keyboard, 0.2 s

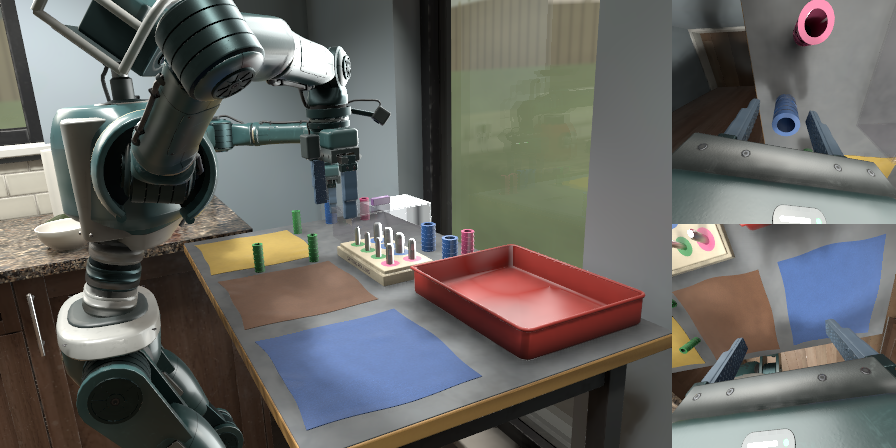R -15 198 836, 0 100 0, 40 0 -92, 110. L -35 357 1478, 0 100 1, 14 1 -99, 66. Base. Camera 406, -2 27 96, 100 6 0

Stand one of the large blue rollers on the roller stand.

L> a2 r1 s4 x3
